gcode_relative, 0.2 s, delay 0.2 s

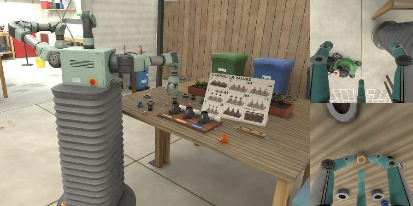R 610 -407 47, 0 0 -100, -100 5 0, 42, tips 0 -29 147, 25 14 147, -25 14 146. L 333 386 313, 0 0 -100, 0 -100 0, 142, tips 0 82 147, 71 -41 147, -71 -41 147. Base. Camera -1358 -730 644, 92 22 -32, 24 -97 2

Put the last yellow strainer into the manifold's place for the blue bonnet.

T1 G91 G1 X0.1 Y-0.3 Z-11.4 A0.0 B0.0 C0.0 S37.5
T1 M100 (thumb) 0.0 3.5 -0.1
T1 M100 (index) -4.4 -1.8 0.0
T1 M100 (middle) 2.9 -1.6 -0.3
